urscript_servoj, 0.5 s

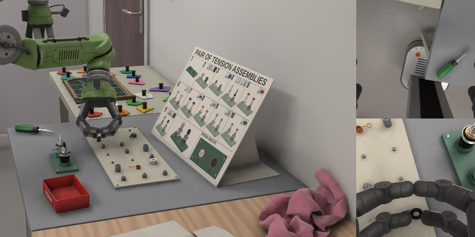R joints -28 15 28 43 97 139 -19, 484 -120 47, -12 -59 -80, -98 19 0, 0, tips 19 -8 130, 18 5 130, -18 13 131, -18 -12 130. L joints 0 -51 88 80 110 159 -148, 369 199 201, -1 0 -100, 20 -98 0, 126, tips 18 74 147, 18 -74 147, -18 -74 147, -18 74 147. Torso joints 802. Base. Camera 261 -1535 587, 28 90 -32, 96 -29 2
servoj([-0.4815, 0.2629, 0.4844, 0.7512, 1.6885, 2.4282, -0.3245]) # right
rq_move(255) # right
set_thumb([0.019, -0.008, 0.130]) # right
set_index([0.018, 0.005, 0.130]) # right
set_middle([-0.018, 0.013, 0.131]) # right
set_ring([-0.018, -0.012, 0.130]) # right
servoj([0.0007, -0.8927, 1.5365, 1.3897, 1.9263, 2.7740, -2.5821]) # left
rq_move(0) # left
set_thumb([0.018, 0.074, 0.147]) # left
set_index([0.018, -0.074, 0.147]) # left
set_middle([-0.018, -0.074, 0.147]) # left
set_ring([-0.018, 0.074, 0.147]) # left
set_torso([0.802])
set_base([0.000, 0.000, 0.0000])

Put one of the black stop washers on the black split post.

servoj([-0.2306, -0.3182, 0.8083, 1.3233, 1.9393, 2.4631, -0.5912]) # right
set_thumb([0.019, -0.007, 0.129]) # right
set_index([0.018, 0.001, 0.129]) # right
set_middle([-0.018, 0.010, 0.129]) # right
set_ring([-0.018, -0.008, 0.129]) # right
servoj([0.0004, -0.8889, 1.5354, 1.3866, 1.9261, 2.7733, -2.5816]) # left
